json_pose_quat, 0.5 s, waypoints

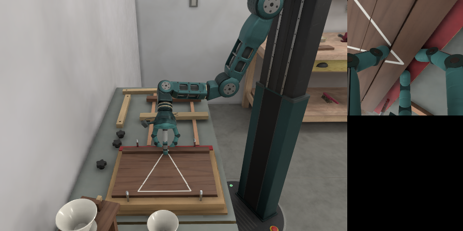R 491 -22 60, 11 23 -97, -45 -86 -26, 43, tips 0 -37 153, 23 13 150, -23 13 150. Base. Camera 867 758 739, -40 -76 -52, -88 47 -1
{"arm": {"position": [0.491, -0.022, 0.060], "rotation": [0.125, -0.963, 0.237, -0.028], "gripper": 0.043, "thumb": [0.000, -0.037, 0.153], "index": [0.023, 0.013, 0.150], "middle": [-0.023, 0.013, 0.150]}, "base": [0.000, 0.000, 0.000]}

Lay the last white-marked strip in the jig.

{"arm": {"position": [0.491, -0.022, 0.059], "rotation": [0.126, -0.963, 0.237, -0.028], "gripper": 0.054, "thumb": [0.000, -0.037, 0.152], "index": [0.030, 0.017, 0.152], "middle": [-0.030, 0.017, 0.152]}}
